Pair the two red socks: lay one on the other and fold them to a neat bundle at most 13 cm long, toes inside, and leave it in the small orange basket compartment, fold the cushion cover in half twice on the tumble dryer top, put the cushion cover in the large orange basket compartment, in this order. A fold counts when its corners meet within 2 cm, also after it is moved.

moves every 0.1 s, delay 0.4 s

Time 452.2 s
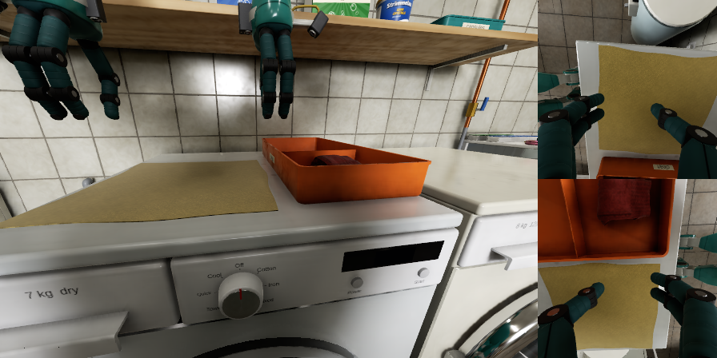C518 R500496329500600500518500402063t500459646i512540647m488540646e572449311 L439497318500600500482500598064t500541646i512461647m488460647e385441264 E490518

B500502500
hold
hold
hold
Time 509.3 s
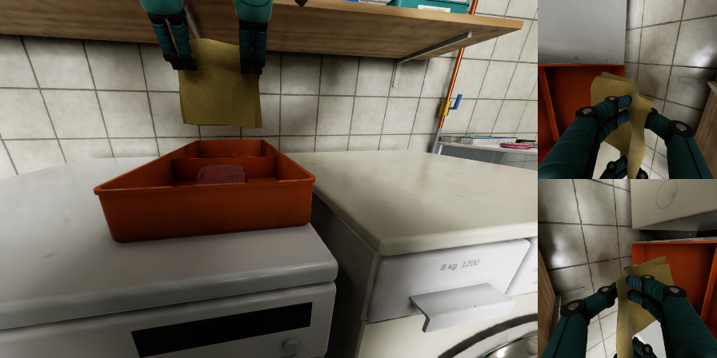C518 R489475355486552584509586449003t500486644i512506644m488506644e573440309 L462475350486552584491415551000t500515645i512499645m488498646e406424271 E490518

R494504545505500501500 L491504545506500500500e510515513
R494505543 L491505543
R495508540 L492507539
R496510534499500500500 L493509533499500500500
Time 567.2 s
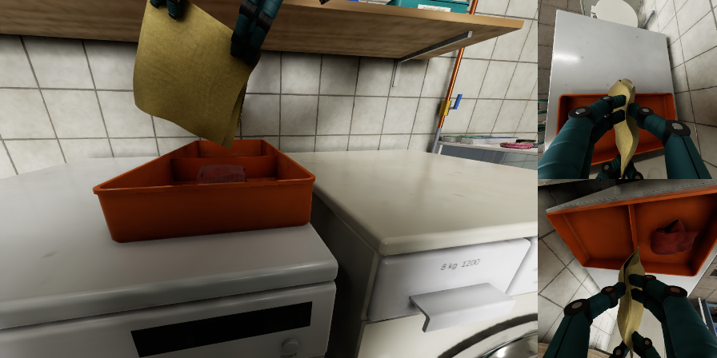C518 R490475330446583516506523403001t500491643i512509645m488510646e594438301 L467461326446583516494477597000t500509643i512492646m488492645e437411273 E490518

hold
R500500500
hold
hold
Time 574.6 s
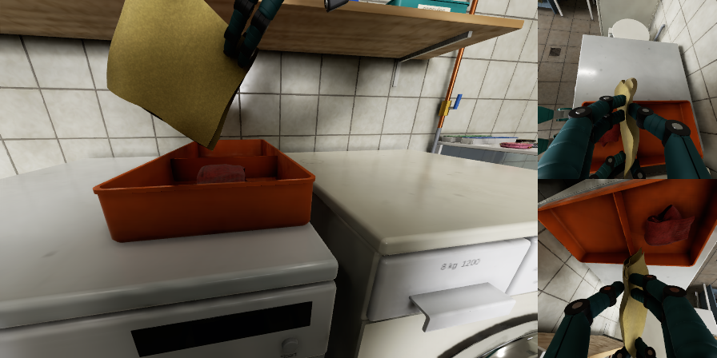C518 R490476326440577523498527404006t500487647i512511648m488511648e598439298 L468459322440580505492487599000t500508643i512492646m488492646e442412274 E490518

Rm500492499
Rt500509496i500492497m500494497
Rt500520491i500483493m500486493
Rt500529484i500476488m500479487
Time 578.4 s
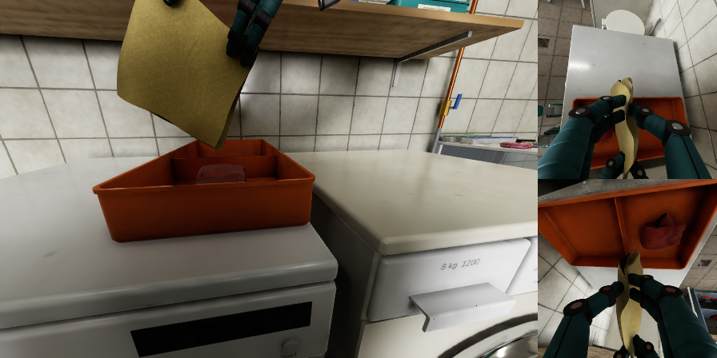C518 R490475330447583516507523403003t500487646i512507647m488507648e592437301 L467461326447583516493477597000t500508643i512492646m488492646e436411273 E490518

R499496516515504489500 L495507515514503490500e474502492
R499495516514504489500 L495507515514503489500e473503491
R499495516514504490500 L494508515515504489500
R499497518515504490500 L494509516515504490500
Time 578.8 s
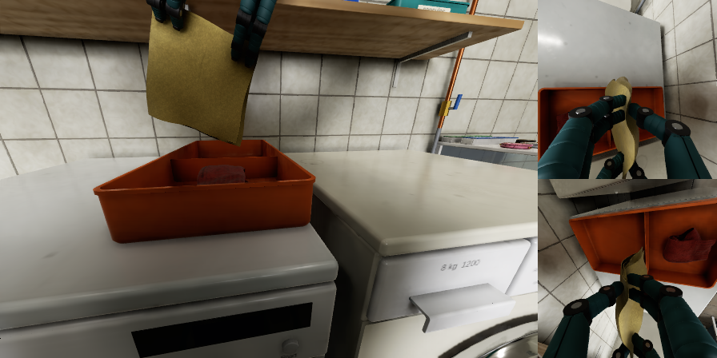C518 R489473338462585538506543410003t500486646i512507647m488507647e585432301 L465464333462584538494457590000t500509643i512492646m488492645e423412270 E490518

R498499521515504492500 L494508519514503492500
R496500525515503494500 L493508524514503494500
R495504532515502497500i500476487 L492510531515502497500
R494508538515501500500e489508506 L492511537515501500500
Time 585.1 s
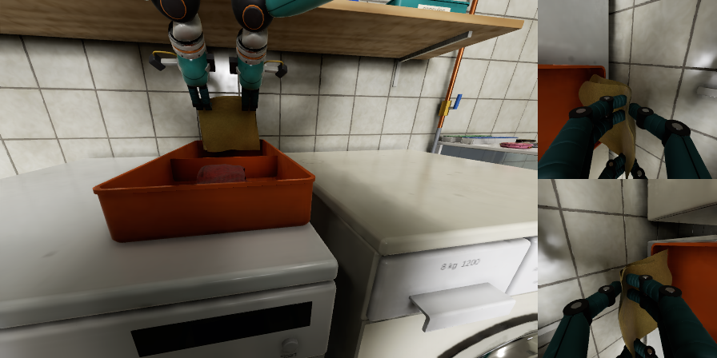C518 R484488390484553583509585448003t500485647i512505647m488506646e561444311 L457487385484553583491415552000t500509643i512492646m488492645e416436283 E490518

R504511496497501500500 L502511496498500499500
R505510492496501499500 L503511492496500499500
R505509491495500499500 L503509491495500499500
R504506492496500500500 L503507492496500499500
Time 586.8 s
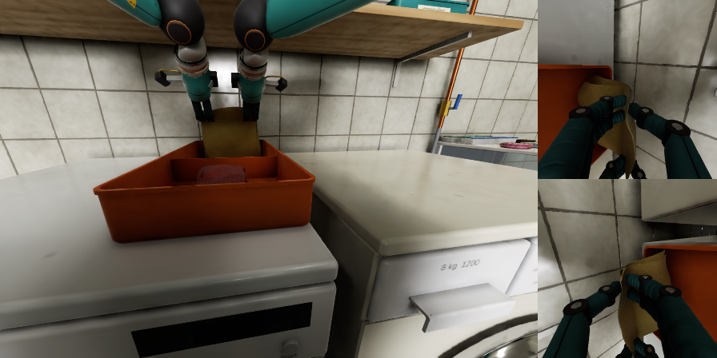C518 R485496389484556581509583445003t500485647i512505647m488506646e561447312 L458495385485556582491417555000t500508643i512492646m488492645e417439285 E490518

R509503494497500500500 L508503494496499500500
R509504492496500499500 L507505491496500499500
R507506489494500498500 L505507489495500498500
R505508487493500498500 L503509487493500498500
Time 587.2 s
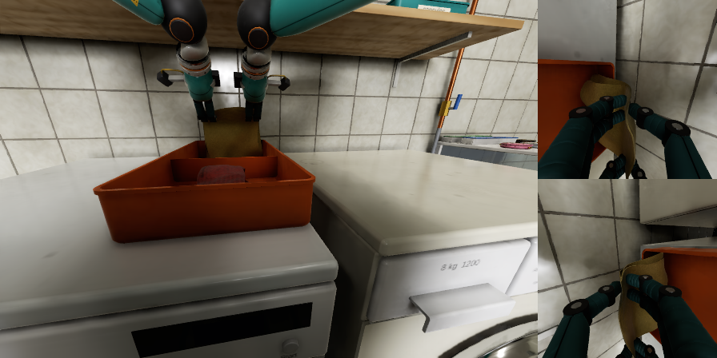C518 R487496388485558580509582443003t500485647i512505647m488506646e564446311 L460496383485558580491418557000t500508643i512492646m488492645e419439285 E490518

R503509486492500498500 L502510485491500498500e498497498
R502511485490501498500 L502511485490500498500e499496498
R502512484489501498500 L502512485490500498500
R502512484490500498500 L501512485490500498500
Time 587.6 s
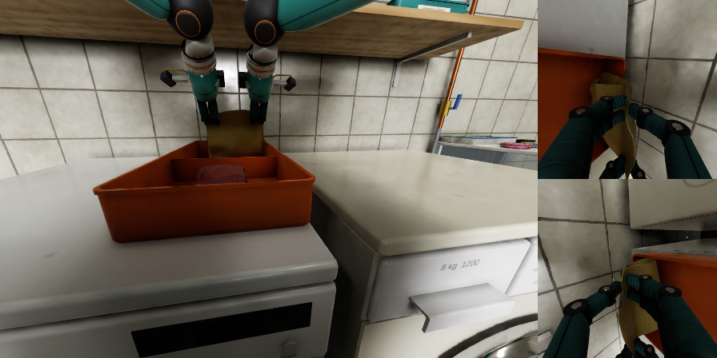C518 R490499384486564575511577437003t500485647i512505647m488506647e567445311 L463499379486564575489423563000t500508643i512492646m488492646e419439285 E490518

R501510488492500499500 L501510488491500498500
R501506492494500499500 L501506492494500499500
L500503496497500500500
R500501499
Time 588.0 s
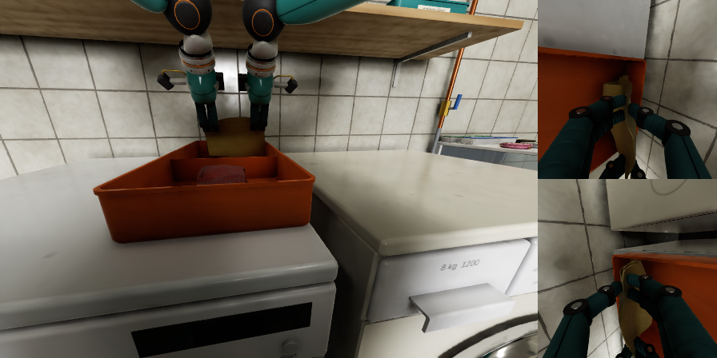C518 R491504377488575565513566426003t500486647i512506647m488506647e567445311 L464504372488575565487434574000t500508643i512492646m488492646e418438284 E490518

R500500500499500500500
hold
hold
hold
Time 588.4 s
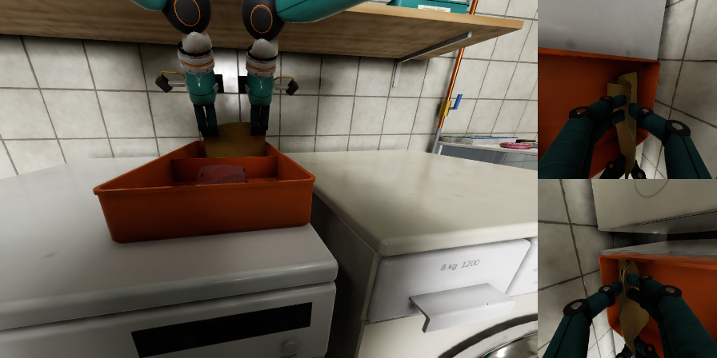C518 R491506374489578561514562423003t500486647i512506647m488506647e566446311 L464506370489579561486438577000t500508643i512492646m488492646e417438284 E490518

hold
R499496503502500500500 L499496502502500500500
R498491507505500501500 L498491506504500501500
R497484511508500502500 L496483511508500502500
R497478515510500502500e499492498 L495478514510499502500
R496476516511500502500e498492498 L495476515511499502500
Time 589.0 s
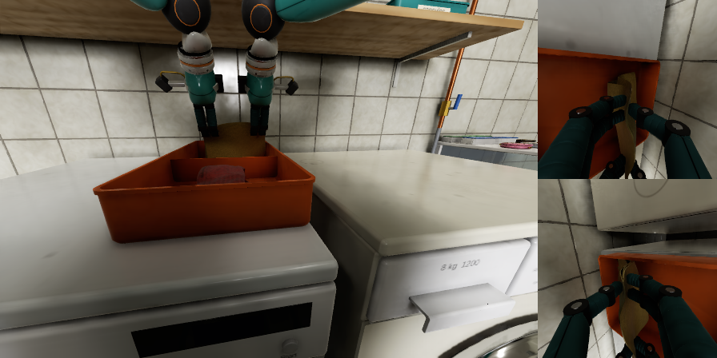C518 R491505375489578561513562423003t500486647i512506647m488506647e566446311 L464505370489578562487437577000t500508643i512492646m488492646e417438284 E490518

R496477515511500502500e498493498 L495476514510500502500
R497478514510500502500 L496477513509500502500
R499478512508500502500 L497477512509499502500
R502483510506500501500 L501483510507500501500
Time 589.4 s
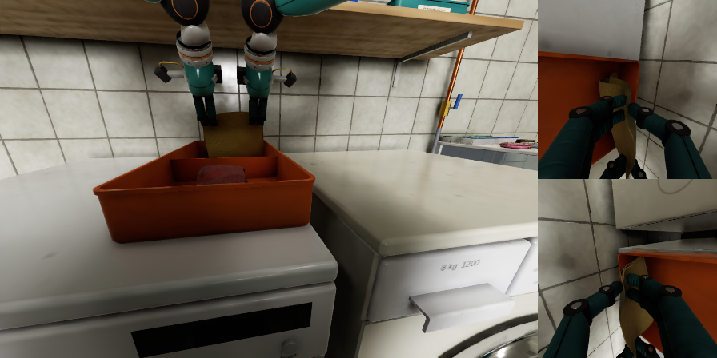C518 R489496381486569571511573432003t500486647i512506647m488506647e566443310 L462496376486568572488427567000t500508643i512492646m488492646e418436283 E490518

R506489509505500501500 L505489508504500501500
R508497508 L506497507503500501500
R508503508502500500500 L506503508
R505508509503501500500 L503509509502500500500e508505505
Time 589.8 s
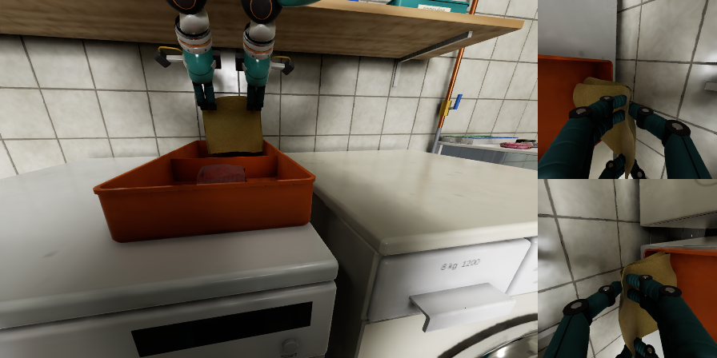C518 R489487386484559579510581442003t500485647i512506647m488506647e566441310 L461487381485559579490419558000t500508643i512492646m488492646e418434283 E490518

R502512509503501500500 L500512509503500500500
R500515506 L498515506
R500516502 L498516502
R501515498498500500500 L499515497498500500500
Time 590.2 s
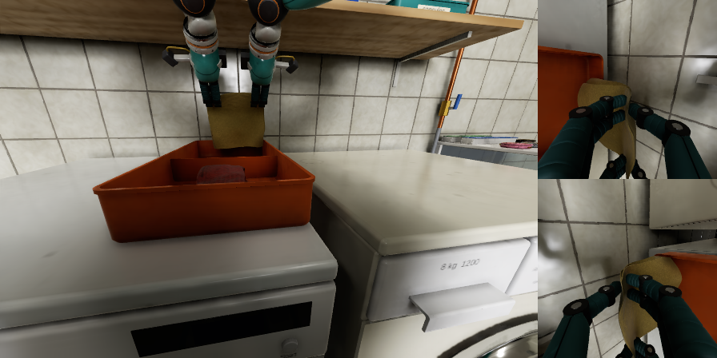C518 R491487390484555582509583445003t500485647i512505647m488506647e567442310 L464487385485556582491417555000t500508643i512492646m488492646e422435285 E490518

R501514494497500500500 L500514493496500500500
R501511490496501499500 L500512490495500499500
R501510486494501498500 L499510487494500498500
R500509484493500498500 L499509485493500498500
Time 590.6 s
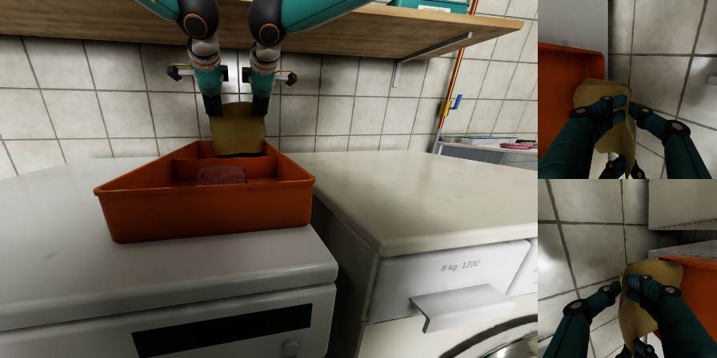C518 R491494391484555582509583446003t500485647i512505647m488506647e566446311 L464493386485555582491417554000t500508643i512492646m488492646e422439286 E490518

R501508484492500499500 L499509484492500499500
R501509483491501499500 L500510484491501499500
R501511483490501498500 L500511484491501498500e495497497
R500512483489501497500 L499513484490500498500e496497497
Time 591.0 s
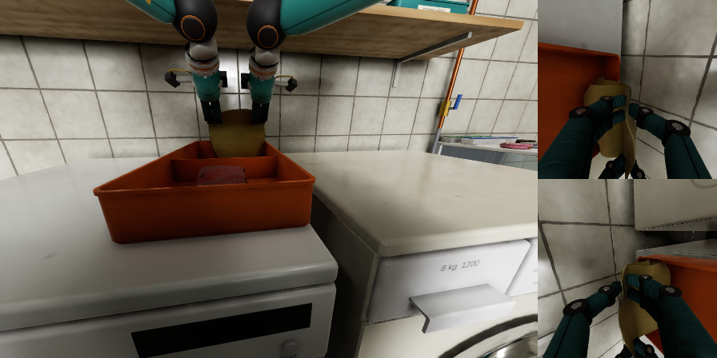C518 R491498386486562577511579439003t500485647i512505647m488506647e567446311 L464498381486562577489422561000t500508643i512492646m488492646e420439285 E490518

R500512484489501498500 L499512485489500498500
R500509487492500499500 L500509489491501498500
R500508491494500499500 L500507492494501499500
R500503496 L500503496
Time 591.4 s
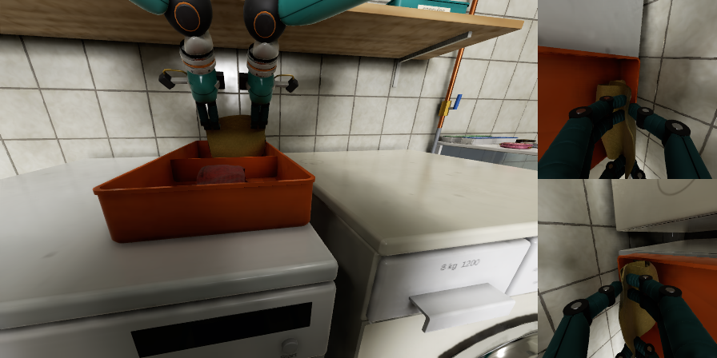C518 R491503378488573568512569428003t500485647i512506647m488506647e567445311 L464503374488572568489431571000t500508643i512492646m488492646e418438284 E490518

L500501499499500500500
hold
hold
hold
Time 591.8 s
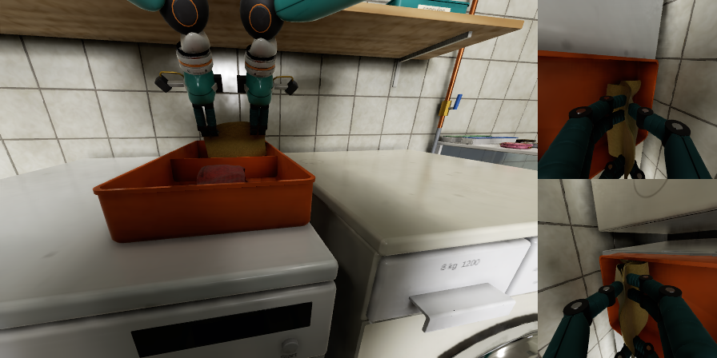C518 R491506374490578561512562423003t500486647i512506647m488506647e566445311 L464506370490578561488438577000t500508643i512492646m488492646e417438284 E490518

R499496502501500500500 L498496501502499500500
R497490505504500501500 L496490504504499501500
R495483509507499501500 L494482507507499502500
R493478512510499502500e496492498 L493477509509499502500
R492476513511499502500e495491498 L492476510510499502500
R492476512510499502500 L491476511510499502500
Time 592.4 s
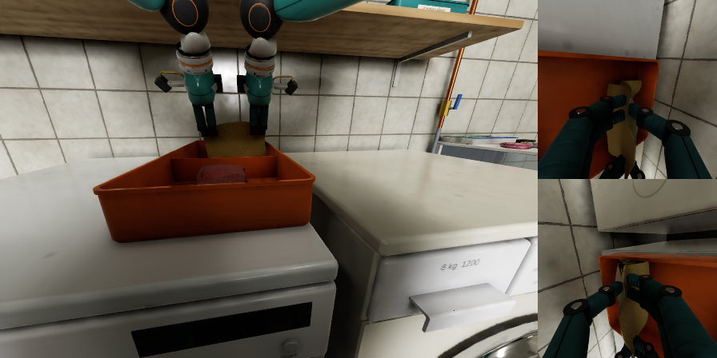C518 R491504375490578562512563423003t500486647i512506647m488506647e566445311 L463505371489577563488437576000t500508643i512492646m488492646e417437284 E490518

R491477512510500502500 L490476511510499502500
R491478513510500502500 L490478511510499502500
R492484515509500502500 L491484514510500502500e500497499
R494490518509500501500 L493490518509500502500
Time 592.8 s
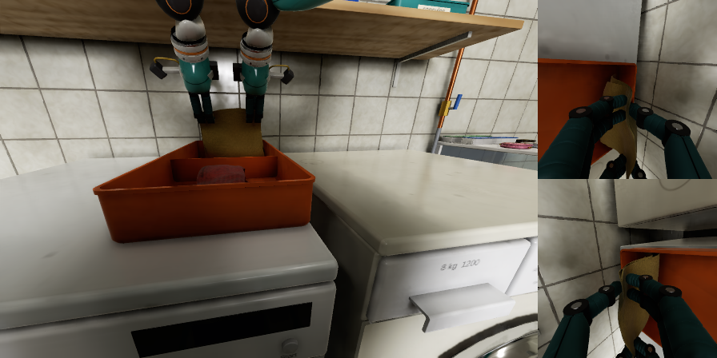C518 R487495380486568572511574433003t500485647i512506647m488506647e564442310 L460495375486568572489427567000t500508643i512492646m488492646e415434282 E490518

R497497521509500501500 L495496520508500502500
R500501520508500501500 L498501519507500501500
R504502514505500501500 L501503513
R507503506 L505502505502500500500
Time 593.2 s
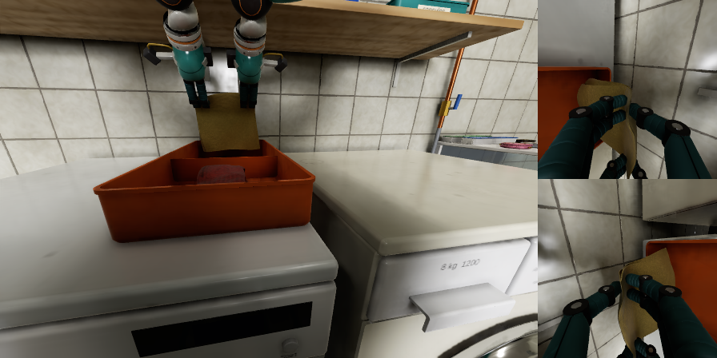C518 R483486386484556581509583444003t500485647i512505647m488506647e561442310 L456486381484556581491417555000t500508643i512492646m488492646e415433281 E490518

R510502499499501500500 L508502498500500500500
R510502494497501500500 L508502494497500500500
R510501493496500499500 L508501493496499499500
R509501494496500499500 L508501493496499499500
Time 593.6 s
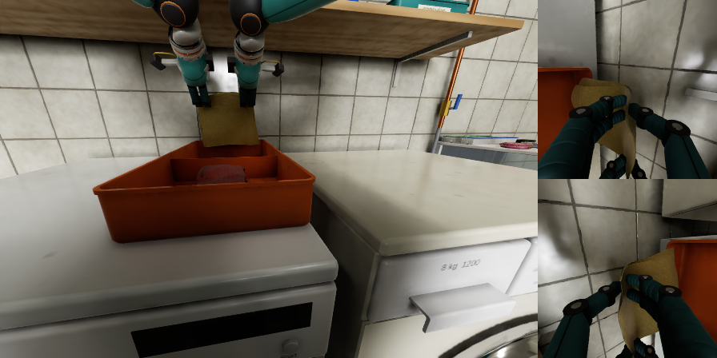C518 R483486393483549586508587452003t500485647i512505647m488506646e561444311 L456485388484549586492413549000t500508643i512492646m488492646e417436283 E490518

R508501495 L506501495497500500500
R505501496498500500500 L504501496498500500500
hold
R502501500
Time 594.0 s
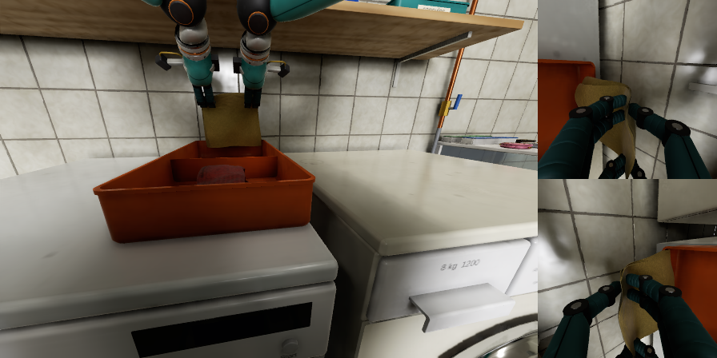C518 R487486391484552584509585448003t500485647i512505647m488506646e564443310 L460486386484552584491415551000t500508643i512492646m488492646e419435284 E490518

hold
hold
R501500500
hold
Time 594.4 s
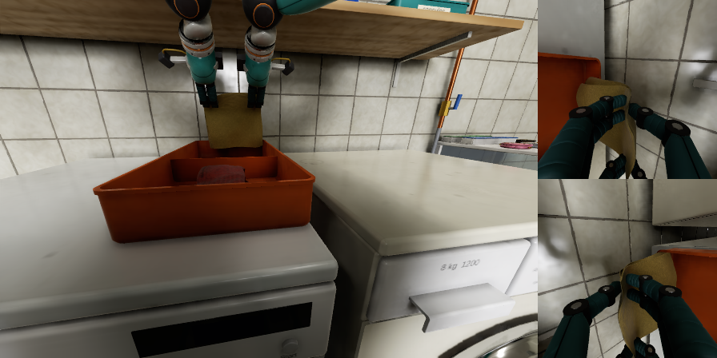C518 R488486389483554582509584447003t500485647i512505647m488506646e566442310 L461486384484554583491416553000t500508643i512492646m488492646e419435284 E490518

hold
hold
hold
hold
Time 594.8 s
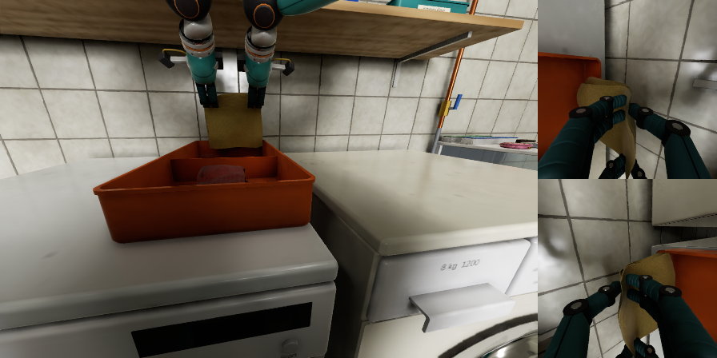C518 R488487389483554582509584447003t500485647i512505647m488506646e566442310 L461486384484554583491416553000t500508643i512492646m488492646e419435284 E490518

R501503500 L499503500
R501506500 L499507499499500500500
R501511499499500499500 L500512499
R502515498498500499500 L500514498498500499500e500503501
R502516497497501499500 L500516497497500499500e501502501
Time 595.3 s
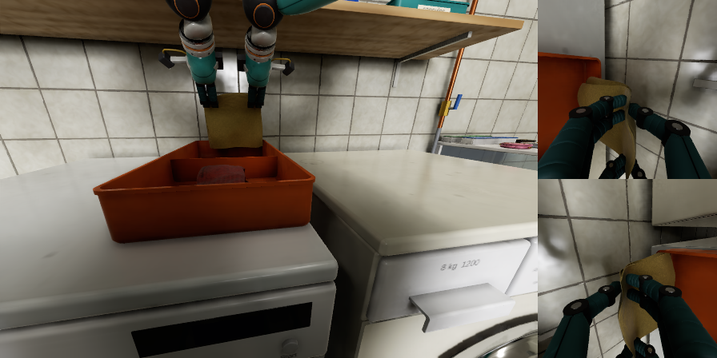C518 R488487389483554582509584447003t500485647i512505647m488506646e566443310 L461486384484554583491416553000t500508643i512492646m488492646e419435284 E490518

R502515496497501499500 L500515495497500499500
R502513493496501499500 L500513493496500499500
R502513490495500499500 L501513491495500499500
R503510488494500499500 L501512488494500499500
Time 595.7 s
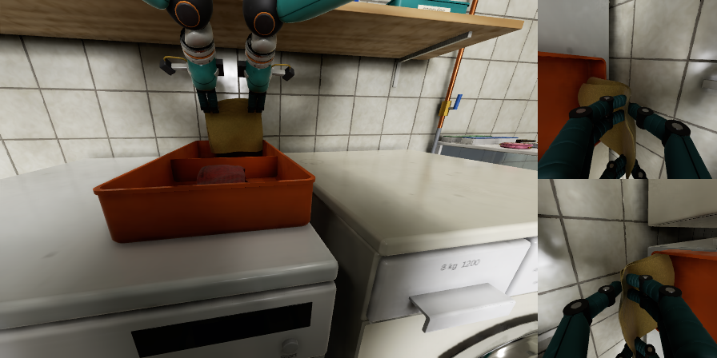C518 R489492389484556581510583445003t500485647i512505647m488506646e565445311 L461491384485556581491417555000t500508643i512492646m488492646e420437285 E490518

R503510486493501498500e500495499 L502511487493501498500
R503510485491501498500 L502511486491501498500
R502511485490500498500 L501511485490500498500
R502511485490500498500 L502511486490500498500
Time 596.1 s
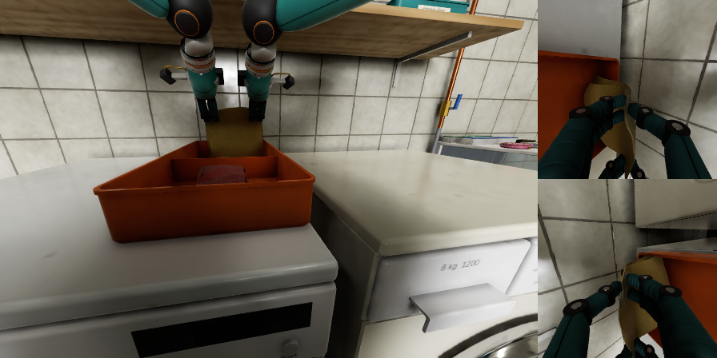C518 R489497385485561578510579440003t500485647i512505647m488506647e566446311 L462497380485561578490421560000t500508643i512492646m488492646e419438285 E490518

R502512486489500498500 L502512487490500498500
R502509489491500499500 L501509490491500499500
R501506493495500499500 L500505493494500499500
R501503496497500499500 L500503496
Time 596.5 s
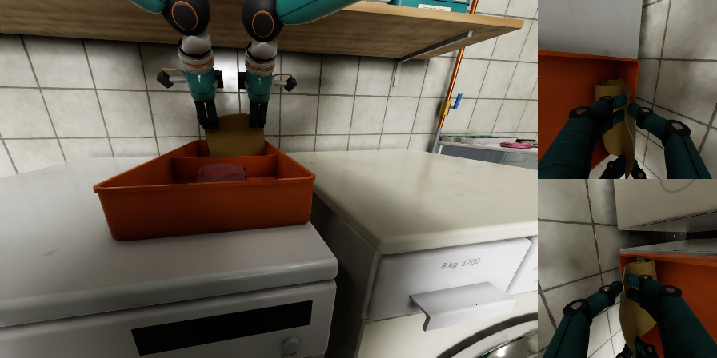C518 R490502379488571569512570430003t500485647i512506647m488506647e566444311 L463502374488571569488430570000t500508643i512492646m488492646e417438284 E490518

hold
hold
hold
hold
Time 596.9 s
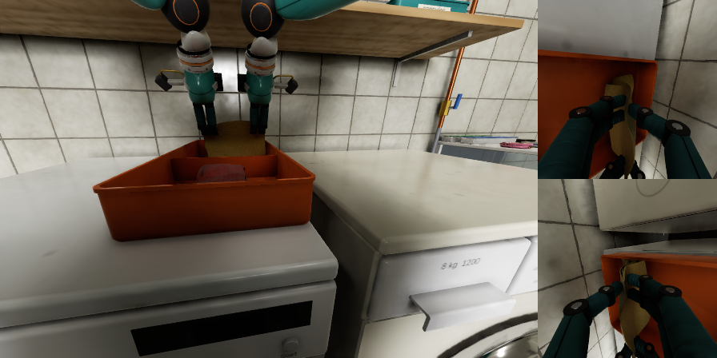C518 R491505374489578561513562423003t500486647i512506647m488506647e566444311 L464505370489579561487438578000t500508643i512492646m488492646e417438284 E490518

R500503498498500500500 L500502498498500500500
R500506496496500499500 L500505495495500499500
R501509492492500498500 L501510492492500498500
R500512489489500498500 L500513489489500498500
R500515488487500498500 L500515487486500498500
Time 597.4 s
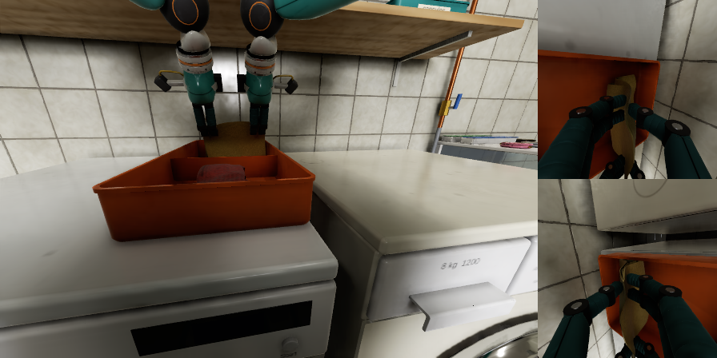C518 R491506374489580560513561422003t500486647i512506647m488507647e566444311 L464506369489579560487439578000t500508643i512492646m488492646e417438284 E490518

R501516488485499497500 L501515487486500497500e504506504
R501516488484499497500 L501516488485500497500
R500515488484500497500m500476487 L501516489484500497500
R500516490484500497500 L500516490484500497500
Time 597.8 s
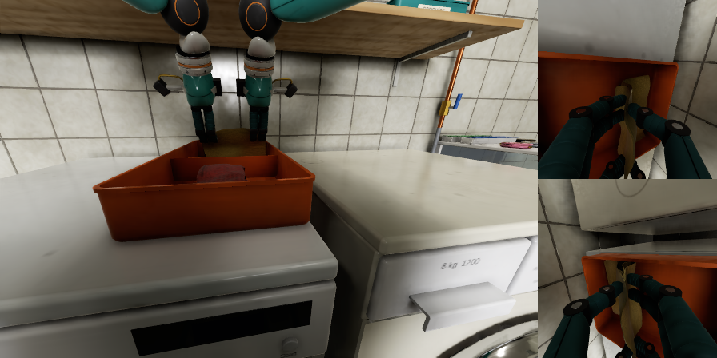C518 R491511369492588547515548413003t500486646i512506648m488507647e564447312 L464511365492588546485453587000t500508643i512492646m488492646e417441285 E490518

R500515492484500498500 L500514492484500498500
R500513493486500498500 L501513493486500498500
R501512494488500498500 L501512495488500498500
R500509496492500499500 L500509498492500498500
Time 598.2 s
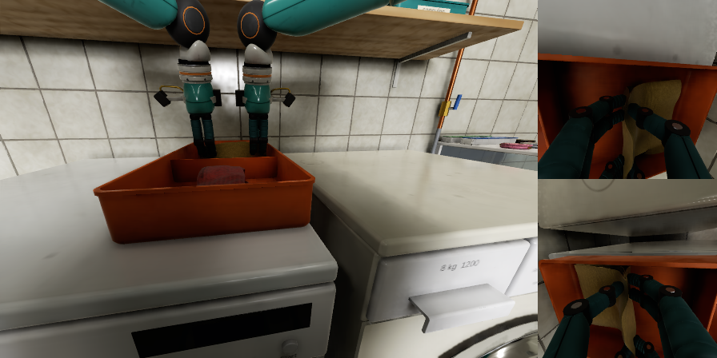C518 R492519364496597524517525405003t500487646i512507648m488507648e559452313 L464519359496597525483475595000t500508643i512492646m488492646e419446288 E490518

R500508498495500499500 L500506500496500499500
R501507499t500529484 L500503500
hold
Ri500473485
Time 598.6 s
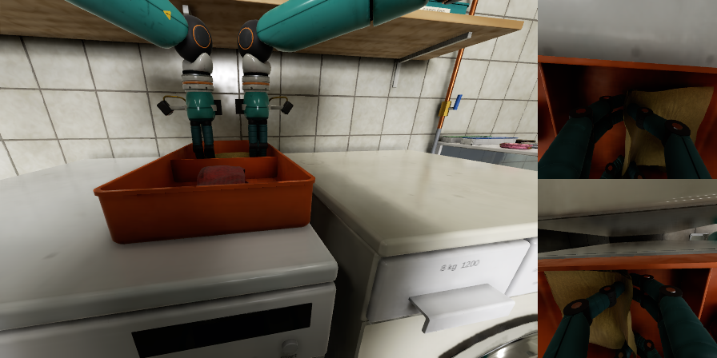C518 R492523361498600508517508402003t500488645i512508648m488508648e554456313 L464524356499600507482493598000t500508643i512491646m488491646e424453290 E490518

hold
hold
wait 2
L499500502
hold
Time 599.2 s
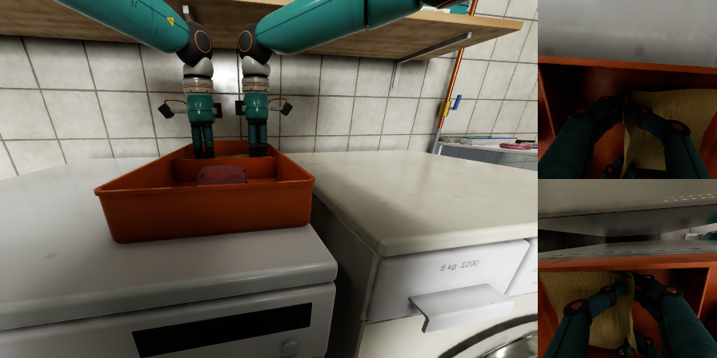C518 R492523361499600506517506402003t500488645i512509649m488509649e553457313 L464525356499600506482494598000t500508643i512491646m488491646e424453291 E490518

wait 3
Rt500525486i500476487m500478487 Lt500481490i500518491m500517492
Rt500512494i500490493m500491493 Lt500494496i500506495m500506496
Rt500496499i500506497m500506497 Lt500509502i500493500m500493500
R501505500t500489501i500511498m500511498 Lt500514503i500488500m500488500
Rt500488502i500511499m500511499 Lt500516503i500488500m500488500
Rt500489502i500509500m500509500 Lt500510502i500492501m500492501
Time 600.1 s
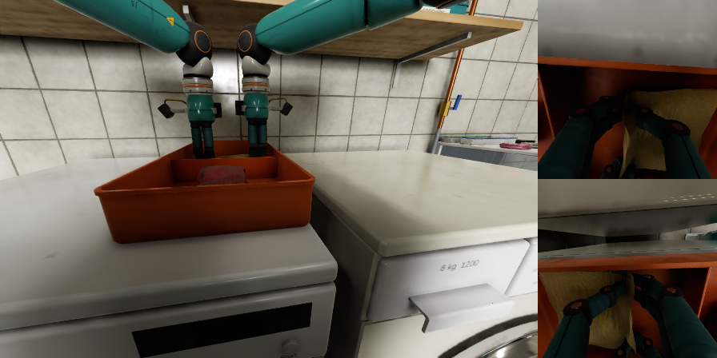C518 R492523361499600506517506402004t500488645i512510648m488510648e553457313 L464525356499600506482494598000t500508643i512491647m488491646e424453291 E490518

Rt500496501i500503500m500503500 Lt500503500i500497500
Rt500499500
R500499500t500502499 L501499500t500499500
R500496500t500506498i500497499m500497499 L501496500m500501500
